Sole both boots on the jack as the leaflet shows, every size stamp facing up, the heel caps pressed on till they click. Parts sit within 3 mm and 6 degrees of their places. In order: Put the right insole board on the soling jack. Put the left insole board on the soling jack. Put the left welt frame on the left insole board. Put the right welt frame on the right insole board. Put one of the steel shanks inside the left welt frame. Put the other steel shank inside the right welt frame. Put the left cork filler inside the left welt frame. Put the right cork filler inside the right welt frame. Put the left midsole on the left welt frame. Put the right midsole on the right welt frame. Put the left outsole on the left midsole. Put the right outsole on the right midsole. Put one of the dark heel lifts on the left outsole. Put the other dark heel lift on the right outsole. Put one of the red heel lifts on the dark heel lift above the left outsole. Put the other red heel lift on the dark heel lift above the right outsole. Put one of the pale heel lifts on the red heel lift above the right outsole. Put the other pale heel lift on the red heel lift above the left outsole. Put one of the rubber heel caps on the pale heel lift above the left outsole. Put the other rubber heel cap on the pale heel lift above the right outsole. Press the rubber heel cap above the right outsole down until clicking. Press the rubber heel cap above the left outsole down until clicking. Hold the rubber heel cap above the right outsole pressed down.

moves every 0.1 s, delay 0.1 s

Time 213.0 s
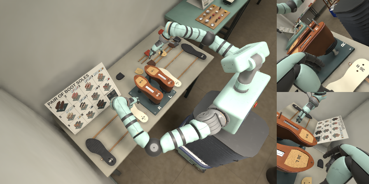C562 R527722438500600500409500459063t513494603i516587605m503553596e613707461 L490754361500600500432500427063t513499605i518423605m503423605e518719290

Rm501524503
Rm500511499
Rt500499500m500507499
Rm500504500
hold
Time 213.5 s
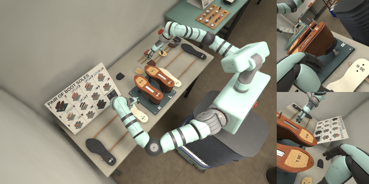C562 R527722438500600500409500459081t513489603i518589604m503589605e613707461 L490754361500600500432500427063t513499605i518423605m503423605e518719290

hold
hold
R506504500500499500500t500510501i500496501m500495500
R513511500500497500500i500490501m500490500
R522519503500495500500i500494501m500489500
R530526505500494500500t500504500i500496500m500495500
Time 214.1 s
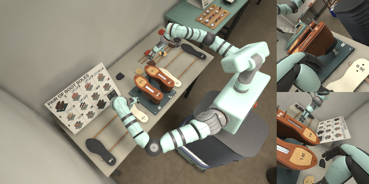C562 R532727438500600501411500455070t513499604i518581606m504581605e618712464 L490754361500600500432500427063t513499605i518423605m503423605e518719290

R535532505500494500500t500504501m500499500
R536536505499493500500t500501500i500497500m500499500
R534540503499492499500
R531543500500491499500
R528545497500489500500
